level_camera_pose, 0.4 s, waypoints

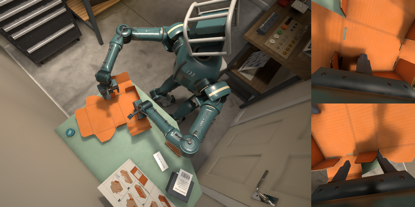R -215 915 394, 0 100 0, -90 0 -44, 80. L -56 965 294, -32 93 18, -38 -30 87, 0. Base. Camera 981, 8 94 34, 100 -8 0
R446729349500600500410500456080 L486741324468593518462470587000 B500500500

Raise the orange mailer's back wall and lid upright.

R456725353505600503411506456079 L486747323467593518460469587000
